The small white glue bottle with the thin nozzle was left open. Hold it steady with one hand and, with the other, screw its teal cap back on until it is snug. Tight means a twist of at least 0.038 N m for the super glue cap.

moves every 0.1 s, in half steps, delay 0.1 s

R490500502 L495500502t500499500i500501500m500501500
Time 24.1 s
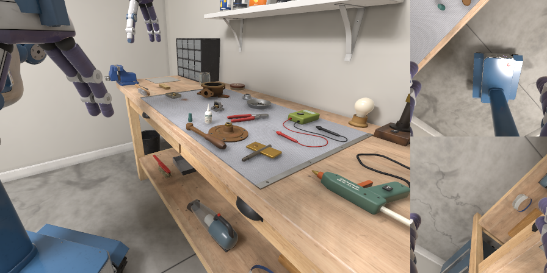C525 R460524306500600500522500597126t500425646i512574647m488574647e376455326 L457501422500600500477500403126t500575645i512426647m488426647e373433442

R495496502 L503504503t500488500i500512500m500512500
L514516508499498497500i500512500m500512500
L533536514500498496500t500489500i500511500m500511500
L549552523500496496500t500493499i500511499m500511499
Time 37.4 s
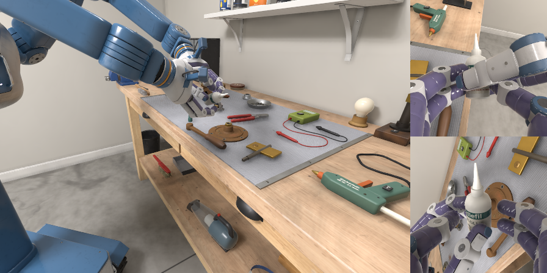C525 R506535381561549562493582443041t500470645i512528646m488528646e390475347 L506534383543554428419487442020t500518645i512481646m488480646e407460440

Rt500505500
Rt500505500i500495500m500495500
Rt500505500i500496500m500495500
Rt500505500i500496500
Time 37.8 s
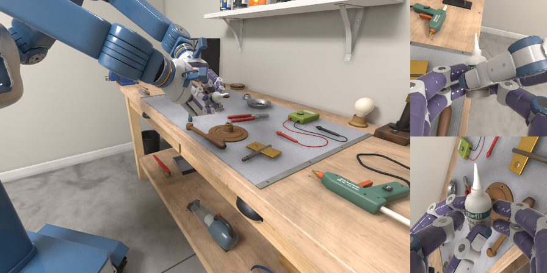C525 R506535381561549562493582443029t500476645i512523646m488523646e390475347 L506534383543554428419487442020t500518645i512481646m488480646e407460440

Rt500505500i500495500m500495500
Rt500500501m500501500
Rt500503499i500498499m500497499
Rt500510496i500494497m500493497
Rt500516493i500490496m500488496
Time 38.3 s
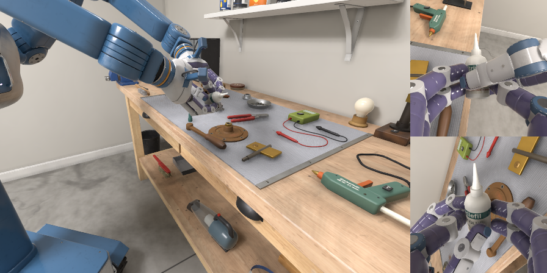C525 R506535381561549562493582443024t500479646i512520647m488521647e390475347 L505534383543554428420487442020t500518645i512481646m488480646e407460440

R487498505t500516493i500488496m500488496
Rt500515494m500488496
hold
hold
Lt500495498i500504498m500505498
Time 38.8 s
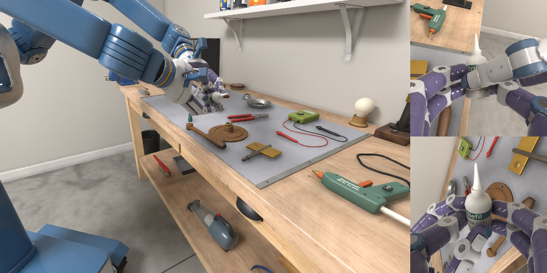C525 R506535381561549562493582443021t500481645i512519646m488520646e390475347 L505534383543554428419487442020t500518645i512481646m488480646e407460440

Lt500499500i500501500m500501500
Lt500502500i500498500m500498500
Lt500504500i500496500m500496500
Lt500508500i500493500m500493500
Lt500508500
Lt500505500m500497500
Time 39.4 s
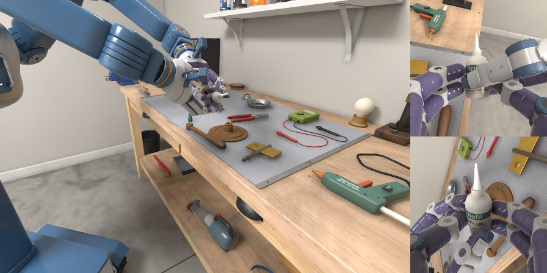C525 R506535381561549562493582443021t500481645i512519646m488520646e390475347 L505534383543554428419487442031t500524645i512476646m488475646e407460440

hold
L493498501
hold
L490492509
L483484519
L473478539500496504500
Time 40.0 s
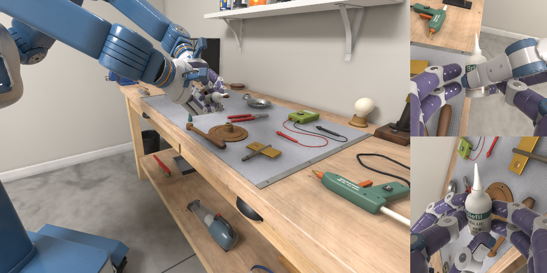C525 R506535381561549562493582443021t500481645i512519646m488520646e390475347 L505534383543554428420487442037t500527645i512473646m488473646e406460441

L465474557502490516500
L463482573501478533500
L464498585503464549500
R484500506500496494500 L468516593503452560500
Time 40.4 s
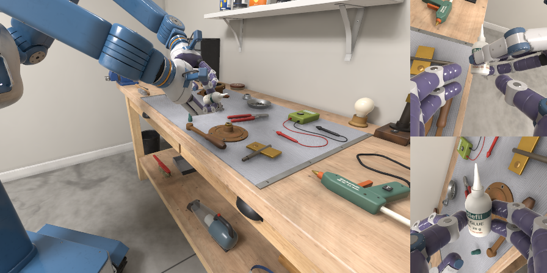C525 R506535381561549562493582443021t500481645i512519646m488520646e390475347 L500530394542559431426478436037t500527645i512473646m488473646e401453448

R478506510497490486500 L473528595505446561500
R469516517493480475500 L476534592506444559500t500498500i500501500m500502500
R461524525491470464500 L476536592508442558500t500494498i500504499m500505499
R455530529489464454500 L477536590511440557500t500497500i500502500m500502500
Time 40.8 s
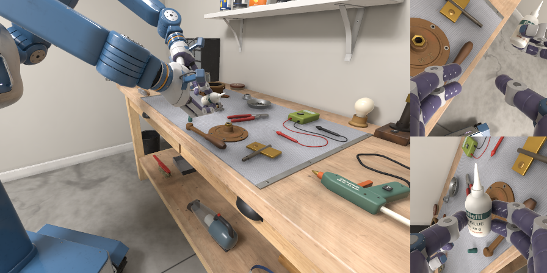C525 R504537382561545565504580441021t500481645i512519646m488520646e390475348 L494536412536576446466456417037t500527645i512473646m488473646e398451458

R453532530487460449500 L478536588516438555500t500493498i500505499m500505499
R453532530485458448500 L481536581520438552500t500503501i500500501m500499501
R453532530487458449500 L482538573524438547500i500499501
R453532530488458447500 L485544567527436544500
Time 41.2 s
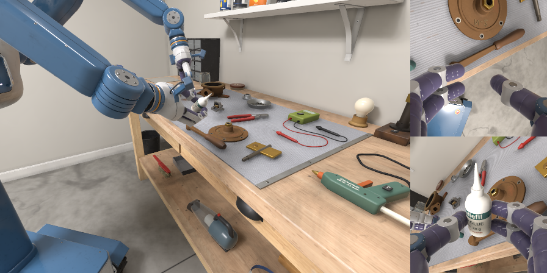C525 R496543388555532577545566440021t500481645i512519646m488520646e391479347 L490543430522591465519460410027t500522644i512477646m488477646e400453462

R453530530487458449500 L487546557530436537500
R453530530485458448500 L489546547531442530500
R455528531487460449500 L490540535527452522500
R455526529488462451500 L491534527522466516500
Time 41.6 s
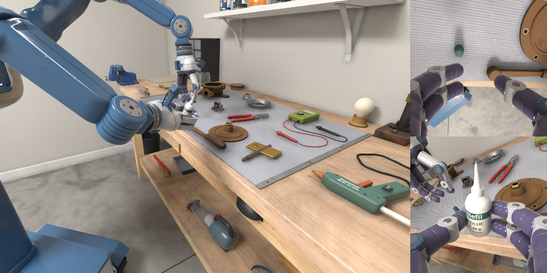C525 R488550394541523588580537453021t500481645i512519646m488520646e394487345 L488553442507599488563487423034t500526645i512475647m488475647e406459458

R459522524490468461500 L493528521514480508500
R464520519493474471500 L493520517507490503500
R464518518494480478500
R469514511495486487500
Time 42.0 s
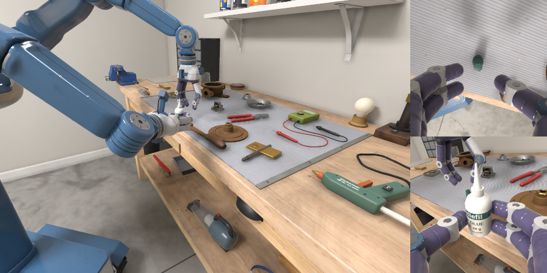C525 R482555398526519595596508472021t500481645i512519646m488520646e396496344 L487559446500600500575500434034t500526645i512475647m488475647e410465455

R478506506498494495500
hold
hold
hold
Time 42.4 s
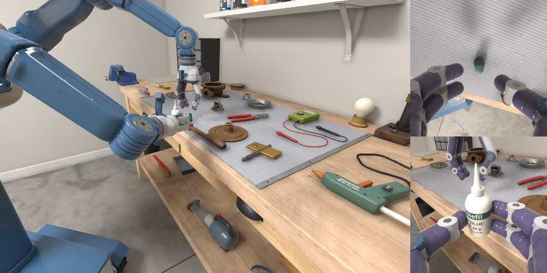C525 R480557400522520595597500477021t500481645i512519646m488520646e396497344 L487560446500600500576500434034t500526645i512475647m488475647e410465455

R483500504 L496510505t500498500i500502500m500502500
L496526505t500494499i500505499m500506499
L497540503t500498499i500502499m500503499
L498542504t500500501i500501500m500500499
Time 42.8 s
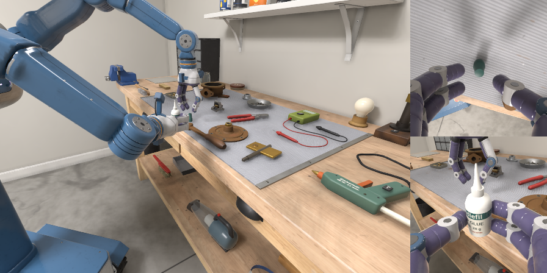C525 R480557400522520595597500477021t500481645i512519646m488520646e396497344 L488563446500600500575500434028t500523645i512478646m488478647e411466455

L498534504t500502501i500499500m500498500
L496526505t500501501
L494518504
L494514504
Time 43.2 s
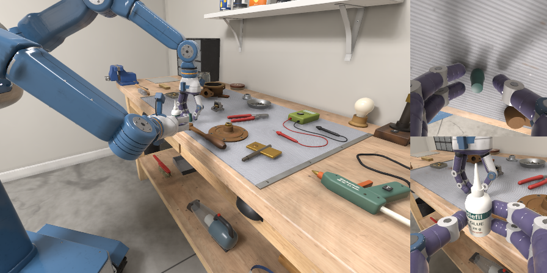C525 R480557400522520595597500477021t500481645i512519646m488520646e396497344 L488571447500600500576500434030t500524646i512478646m488478646e413470454

L495508502
hold
hold
hold
Lt500495500i500504500m500504500
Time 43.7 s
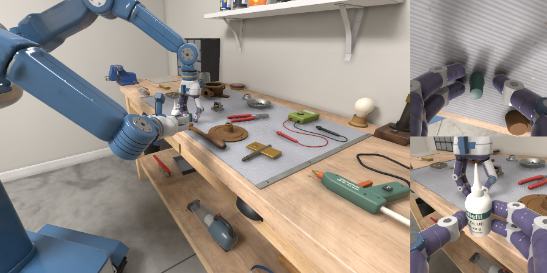C525 R480557400522520595597500477021t500481645i512519646m488520646e396497344 L488572446500600500576500434030t500524646i512477646m488477646e414472454

hold
L494498504t500495500i500504500m500504500
Lt500495500i500504500m500504500
Lt500495500i500504500m500504500
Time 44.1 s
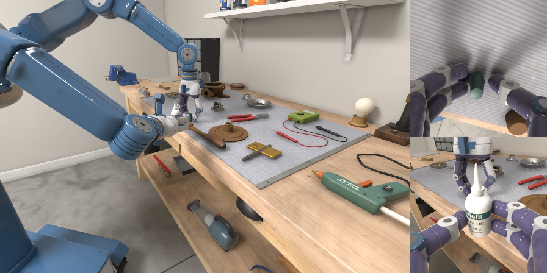C525 R480557400522520595597500477021t500481645i512519646m488520646e396497344 L488572446500600500575500434021t500519646i512481646m488481646e414472454

Lt500495500i500504500m500504500
Lt500495500i500504500m500504500
Lt500495500i500504500m500504500
Lt500495500i500504500m500504500
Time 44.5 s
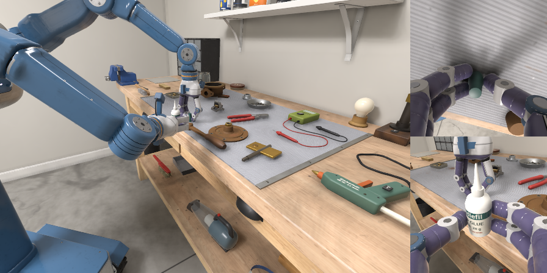C525 R480557400522520595597500477021t500481645i512519646m488520646e396497344 L488572446500600500575500434011t500513646i512486646m488485646e414472454

Lt500499500i500504500m500499500
R486500503 Lt500498499i500501500m500501500
Lt500494497i500503498m500504498
Lt500490495i500505497m500508497
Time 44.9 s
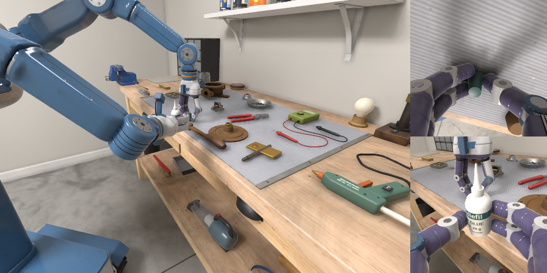C525 R480557400522520595597500477021t500481645i512519646m488520646e396497344 L488572446500600500575500434009t500512646i512487647m488486647e414472454

Lt500492497i500505498m500507498
L494494504
L494480504
L495462502t500493497
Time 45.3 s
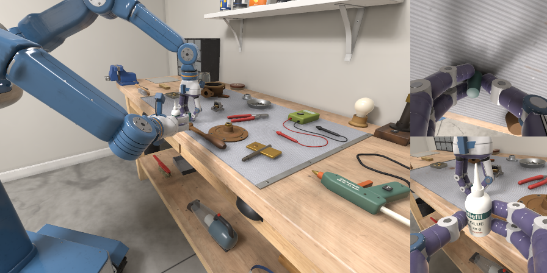C525 R480557400522520595597500477021t500481645i512519646m488520646e396497344 L488572447500600500575500434007t500511645i512487646m488487647e414472454

L493442501i500506498
L493430501
L492434503t500492497m500507497
L492454503
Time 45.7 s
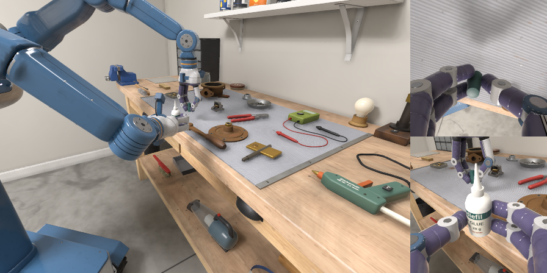C525 R480557400522520595597500477021t500481645i512519646m488520646e396497344 L488560446500600500575500434006t500511645i512488646m488487647e411466454

L494474504
hold
Lt500491496
L495498502m500507497
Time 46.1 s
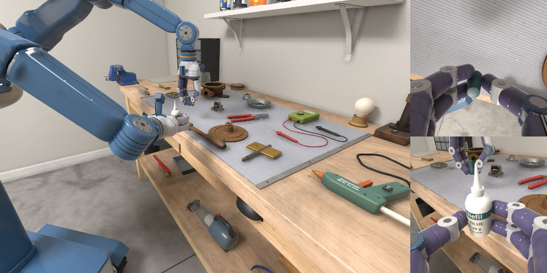C525 R480557400522520595597500477021t500481645i512519646m488520646e396497344 L488556446500600500575500434006t500511645i512488646m488487646e409464455

L494494500i500507497
L493486491m500508497
L491476479503500499500t500491496
L488462462
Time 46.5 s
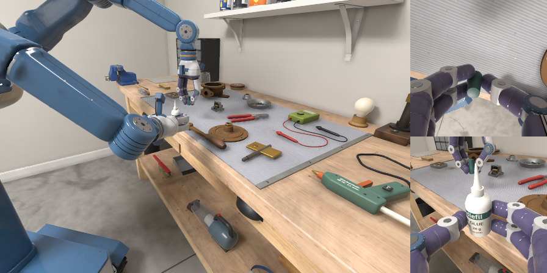C525 R480557400522520595597500477021t500481645i512519646m488520646e396497344 L488555445500600500576500434006t500511645i512488646m488487646e409463454

L485448448t500490496
L482434434502498501500
L482428425502498501500
L482426419502500501500
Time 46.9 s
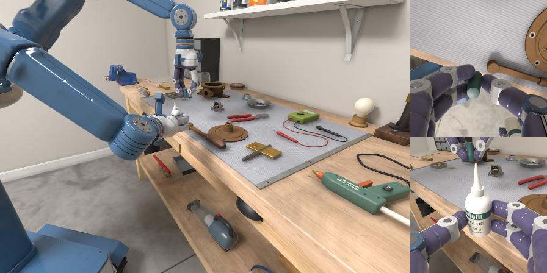C525 R480557400522520595597500477021t500481645i512519646m488520646e396497344 L486544433500600502576501435006t500510645i512488646m488487646e406459447

L482430414502500501500
L479440406502500501500
L478456404502500501500
L478482413
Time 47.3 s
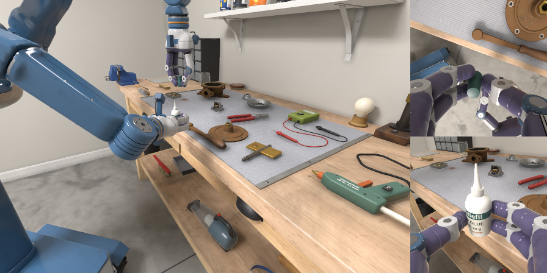C525 R480557400522520595597500477021t500481645i512519646m488520646e396497344 L483531415500600504576503435006t500510645i512488646m488487646e402455435

L481506427
L484522450499502502500
L488528471
L490528487
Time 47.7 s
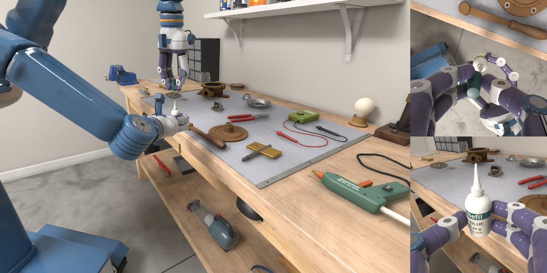C525 R480557400522520595597500477021t500481645i512519646m488520646e396497344 L481532401499600505575504434006t500510645i512488646m488487646e401458425

L492524494
L492524499
L493522501499500497500
L495524502
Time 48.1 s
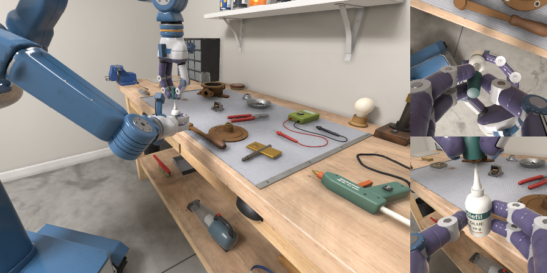C525 R480557400522520595597500477021t500481645i512519646m488520646e396497344 L481538400499600505575504434006t500510645i512488646m488487646e402460423

L493520501
L493514501
hold
hold
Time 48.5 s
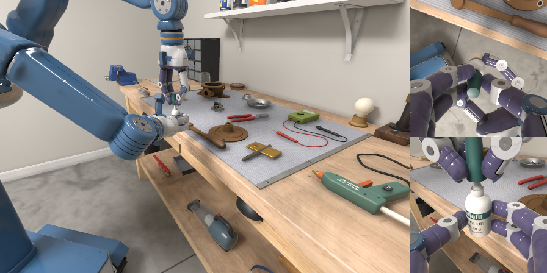C525 R480557400522520595597500477021t500481645i512519646m488520646e396497344 L481542400500600505576503435006t500510645i512488646m488487646e402461423

hold
L493498501
L493502501
L493506501
L493508501
L493506501
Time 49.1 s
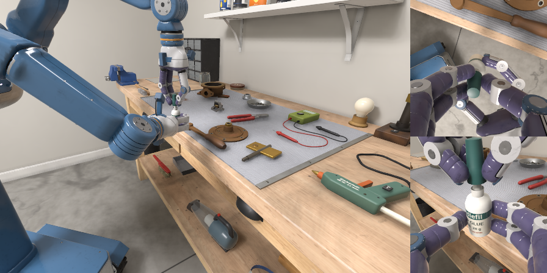C525 R480557400522520595597500477021t500481645i512519646m488520646e396497344 L481542400500600505576503435006t500510645i512488646m488487646e402461423

L493504501
L493504501
L494504500
L494506500
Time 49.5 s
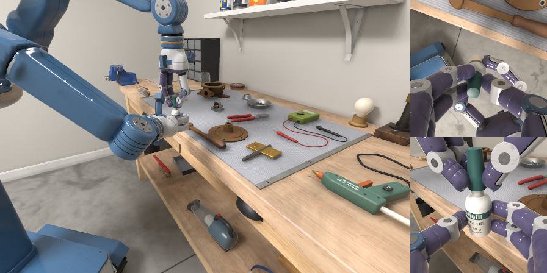C525 R480557400522520595597500477021t500481645i512519646m488520646e396497344 L481544400500600505576503435006t500510645i512488646m488487646e402461423

L493504501
Rt500514495i500487496 L491504501
L493500501
hold
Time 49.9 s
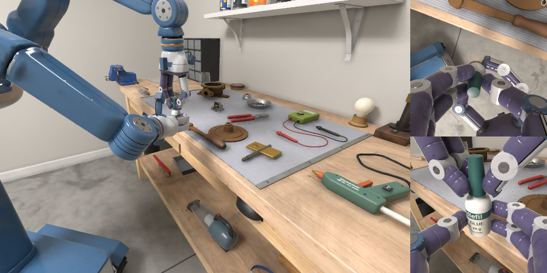C525 R480557400522520595597500477021t500481645i512519646m488520646e396497344 L481545400500600505576503435006t500510645i512488646m488487646e403462423

hold
L492498499499526502500
L492498499499554502500
L490498498498580504500
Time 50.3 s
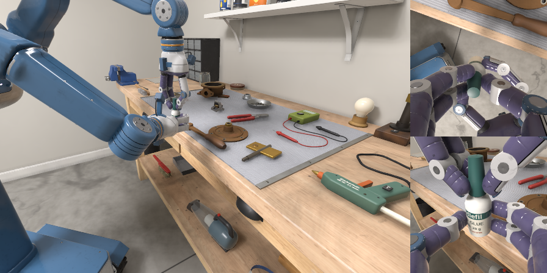C525 R480557400522520595597500477021t500481645i512519646m488519646e396497344 L481545400499600505571504430006t500510645i512488646m488487646e403462423

L489498500500598504500
L487498499500608504500
L487500499498610504500
L488500502498610506500
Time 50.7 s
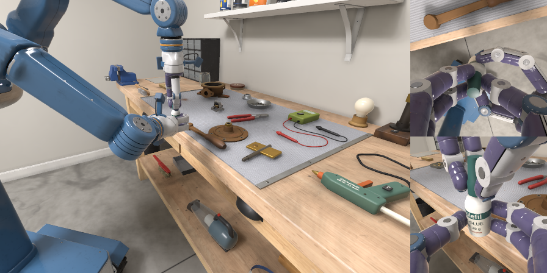C525 R480557400522520595597500477021t500481645i512519646m488519646e396497344 L481545400499600505516505401006t500510645i512488646m488487646e402461422

L488498502500608506500
L490498504500610504500
L490498504498608504500
L490498504498610506500
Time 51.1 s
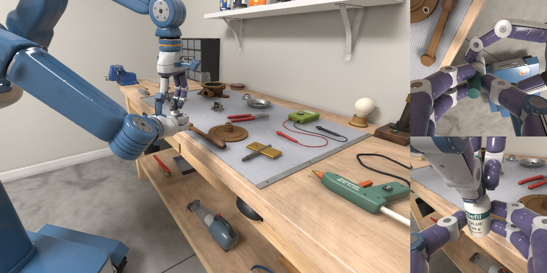C525 R480557400522520595597500477021t500481645i512519646m488519646e396497344 L480545400499600505443504418006t500510645i512488646m488487646e402461422

L490498504500608506500
L491500505500610504500
L493500506500608504500
L493498506500610506500
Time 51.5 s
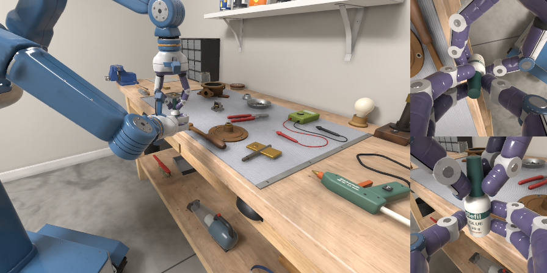C525 R480557400522520595597500477021t500480645i512519646m488519646e396497344 L479545401500600505402501480006t500510645i512488646m488487646e401460422

L493498506500610506500
L496498505498608506500t500491496m500509497
L496498505498608504500
L498500506500610504500
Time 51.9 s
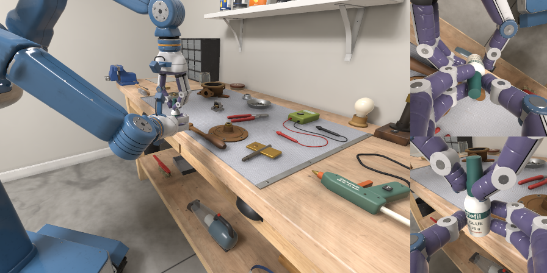C525 R480557400522520595597500477021t500480645i512519646m488519646e396497344 L479545402499600505416497554006t500510645i512488646m488487646e401460423

L498500504500610504500
L499500502500608506500
L499498502500610506500
L497498501500608504500
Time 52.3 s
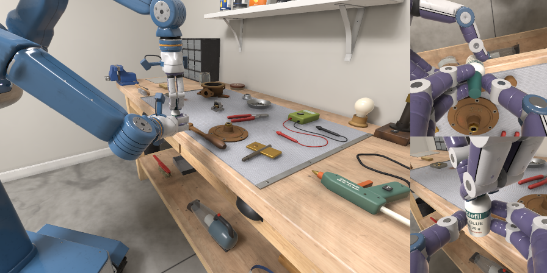C525 R480557400522520595597500477021t500481645i512519646m488519646e396497344 L480545402499600505478495597006t500510645i512488646m488487646e402460424

L497498501498608504500
L498498499498610504500
L498498499500604504500
L496498498500590504500
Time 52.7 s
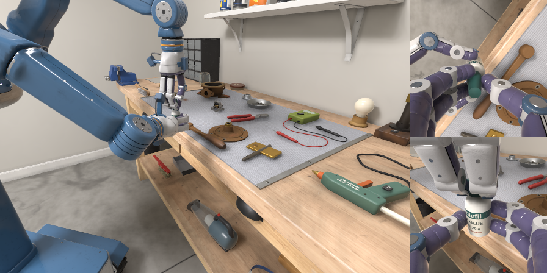C525 R480557400522520595597501477021t500481645i512519646m488519646e396497344 L481545402499600504552497586006t500510645i512488646m488487646e403461424

L496498498499574502500t500493497i500505498m500507497
L494498500499542502500t500498499i500502499m500502499
L494498500500516500500t500501500i500499500m500499500
Lt500503500i500497500m500497500
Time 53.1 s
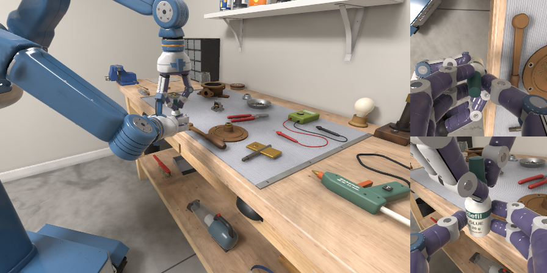C525 R480557400522520595597501477021t500481645i512519646m488519646e396497344 L481545402499600504587498550007t500511645i512487646m488487646e403462424

Lt500505500i500495500m500495500
Lt500509500i500493500m500493500
Lt500507500i500492500m500493500
Li500496500m500498500
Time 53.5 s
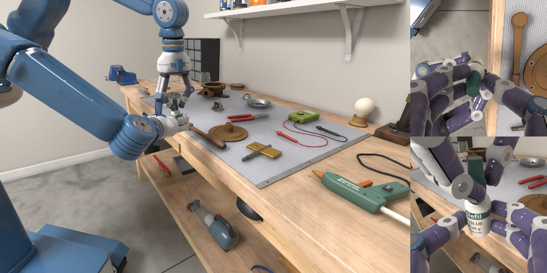C525 R480557400522520595597501477021t500481645i512519646m488519646e396497344 L482545401499600505587498549016t500516646i512483646m488482646e403462423

L493498501500496500500i500501501m500501501
L492498503501478498500m500502500
Rt500515494i500488495m500489497 L492498503499454497500
L490498502500428496500i500501500
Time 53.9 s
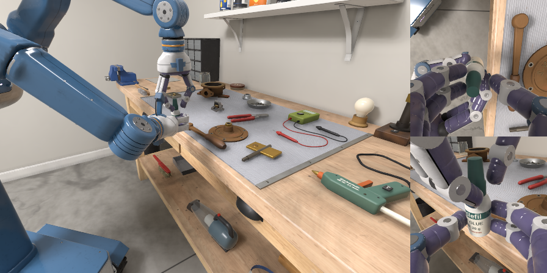C525 R480557400522520595597500477021t500481645i512519646m488519646e396497344 L481546402499600505584498554023t500520646i512480647m488480647e403462423

L490498502500412496500
L490498502500406496500
L490496502500404496500
L488498502500402496500
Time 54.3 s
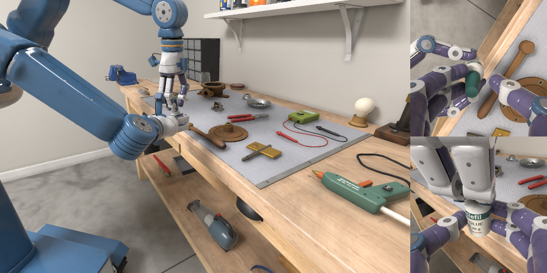C525 R480557400522520595597500477021t500481645i512519646m488519646e396497344 L481546402500600505542496591022t500520646i512481647m488481646e403461424

L488498502500402496500
L488498502500404496500
L489496500502408496500
L490498498502418496500
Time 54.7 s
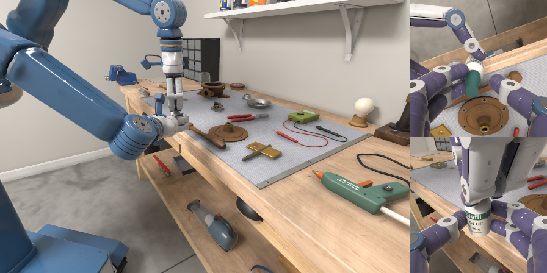C525 R480557400522520595597500477021t500481645i512519646m488519646e396497344 L480546402499600504475496597022t500520646i512481647m488481646e402460424

L492498499500436496500
L492498499499462497500
hold
hold
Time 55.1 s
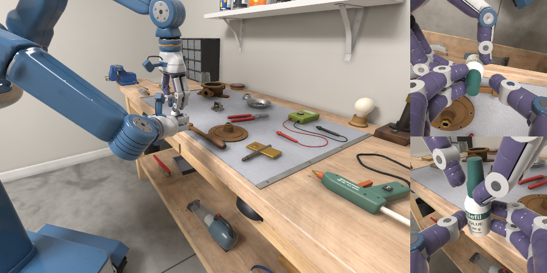C525 R480557400522520595597500477021t500481645i512519646m488519646e396497344 L480545402500600505434496575022t500520646i512481647m488481646e401460423

Lt500495500i500505500m500504500
hold
Lt500495500i500506500m500504500
Lt500495500i500501500m500504500
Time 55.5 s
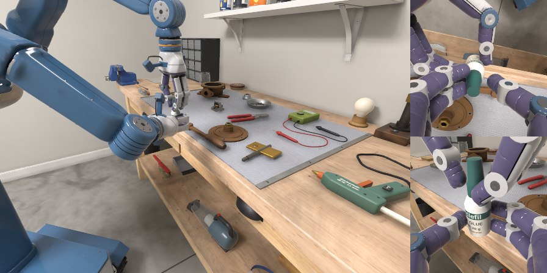C525 R480557400522520595597500477021t500481645i512519646m488519646e396497344 L480545402499600505434496575017t500517646i512483647m488483646e401460423

Lt500495500m500504500
Lt500495500m500505500
Lt500495500m500499500
Lt500498499i500504499m500502499
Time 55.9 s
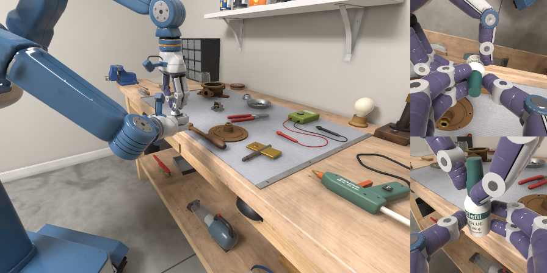C525 R480557400522520595597500477021t500481645i512519646m488519646e396497344 L480545402499600505434496575010t500512646i512484647m488486647e401460423

Lt500495497i500507498m500505498
Lt500492496i500510497m500509497
Lt500494497i500507498m500507498
Lt500493498m500507498
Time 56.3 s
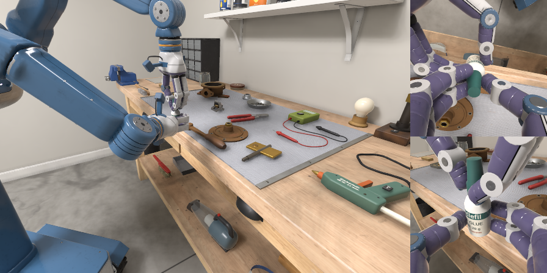C525 R480557400522520595597500477021t500481645i512519646m488519646e396497344 L480545402499600505434496575007t500511645i512486647m488487646e401460423

Lt500493497i500506498m500506498
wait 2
L495498502499528502500
L497498503499558502500
L497498503501572503500
